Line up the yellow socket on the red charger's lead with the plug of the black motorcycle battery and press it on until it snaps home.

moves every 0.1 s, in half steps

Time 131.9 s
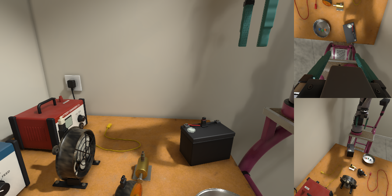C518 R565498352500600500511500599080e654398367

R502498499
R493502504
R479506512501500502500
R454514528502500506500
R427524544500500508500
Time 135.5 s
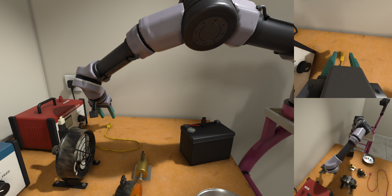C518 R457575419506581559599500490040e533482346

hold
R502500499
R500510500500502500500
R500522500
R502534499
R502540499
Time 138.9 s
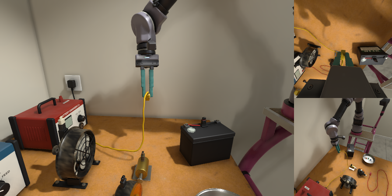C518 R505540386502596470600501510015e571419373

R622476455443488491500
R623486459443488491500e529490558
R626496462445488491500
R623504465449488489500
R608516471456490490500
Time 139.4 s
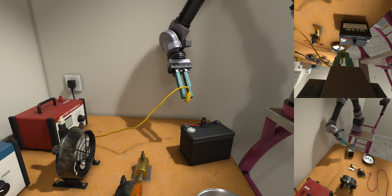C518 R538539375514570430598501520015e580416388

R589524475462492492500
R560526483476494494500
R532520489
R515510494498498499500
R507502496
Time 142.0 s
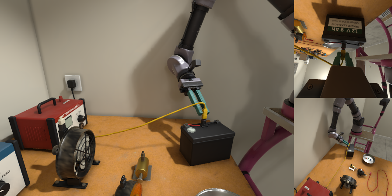C518 R549552372520557420597499524015e571427400

R501514498
R501518498
R501520498
R503522497
hold
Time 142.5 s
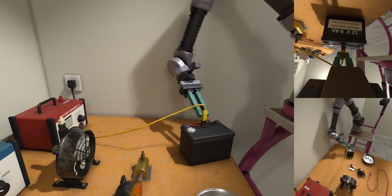C518 R549553372520556420597500524015e569429401

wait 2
R501508498
R501502498
R501498498
R501496498502500501500
hold
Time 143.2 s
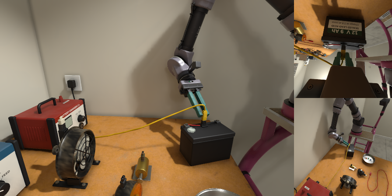C518 R549553372520558421597500524015e570428400

R501494498
hold
hold
R501498498500500500500
hold
hold
hold
R501498498500500500519
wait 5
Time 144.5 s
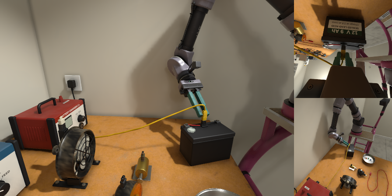C518 R549553372520558421597499524015e570428400

hold
hold
R502494501
R500488508504500501500
R498480515509500504500
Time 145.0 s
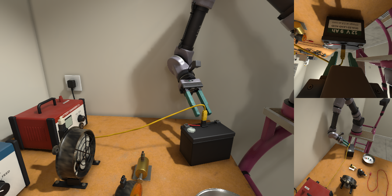C518 R549552373520559422597499524034e571427399

R495474520516500506500
R494470524523500506500
R496466524527500507500
R496464522529500506500
R495460520529500506500
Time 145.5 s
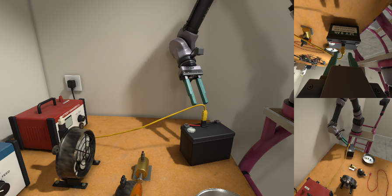C518 R547544380516575436597500524034e582415389

R497456519527500507540
R497448518523500506540
R498448515516500504540
R499460511509498502540
R501476504502500501540
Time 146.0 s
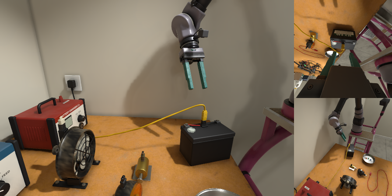C518 R546532385512586451597500524058e595407381

R502488499500500500522
hold
hold
hold
hold
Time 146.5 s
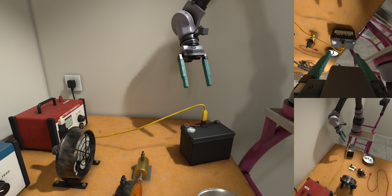C518 R546531385512586451597500524080e596406380

hold
hold
hold
hold
hold
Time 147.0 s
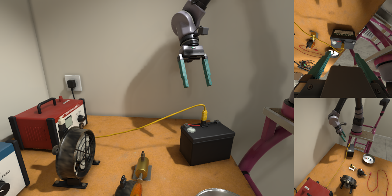C518 R546531385512586451597500524080e596406380

hold
hold
hold
hold
hold
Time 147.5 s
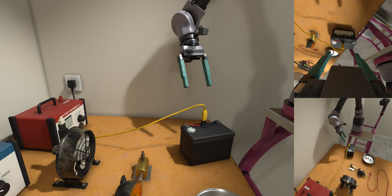C518 R546531385512586451597500524080e596406380

done
